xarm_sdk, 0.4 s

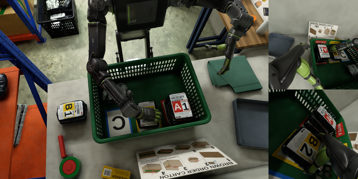R 583 -54 87, 8 -4 -100, 1 100 -4, 96, tips 16 -17 119, 21 120 114, 4 117 119, -12 115 117, -28 112 97. L 412 303 326, -3 -72 -69, -98 -12 17, 96, tips 15 33 110, 21 -126 111, 4 -126 112, -12 -127 108, -29 -120 89. Base. Camera 835 -171 1087, -40 7 -91, 18 98 -1
right.set_servo_cartesian([582.8, -54.2, 87.1, -178.0, 4.8, 179.5])
right.set_gripper_position(850)
right.move_thumb(15.5, -16.6, 119.4)
right.move_index(21.2, 119.6, 114.3)
right.move_middle(3.7, 117.3, 118.5)
right.move_ring(-12.4, 115.4, 116.8)
right.move_little(-28.5, 112.4, 96.5)
left.set_servo_cartesian([412.4, 302.8, 326.0, 166.5, -44.7, -73.5])
left.set_gripper_position(850)
left.move_thumb(15.2, 32.8, 110.2)
left.move_index(21.0, -125.9, 110.7)
left.move_middle(4.0, -126.0, 111.8)
left.move_ring(-12.5, -126.9, 107.8)
left.move_little(-29.1, -119.8, 89.5)
base.move(0.0, 0.0, 0.0)

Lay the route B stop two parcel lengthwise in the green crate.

right.set_servo_cartesian([584.9, -52.1, 84.6, -178.0, 5.0, 179.5])
right.move_thumb(14.8, 11.2, 124.4)
right.move_index(21.2, 110.2, 118.3)
right.move_middle(4.4, 107.9, 120.3)
right.move_ring(-11.7, 107.3, 119.8)
right.move_little(-28.5, 112.5, 96.6)
left.set_servo_cartesian([412.1, 302.5, 326.4, 166.5, -44.7, -73.5])
left.move_thumb(15.3, 33.0, 110.1)
left.move_index(21.1, -125.9, 111.2)
left.move_middle(4.1, -126.0, 111.7)
left.move_ring(-12.5, -127.1, 107.8)
left.move_little(-30.0, -122.0, 86.3)
base.move(0.1, 0.0, 0.0)
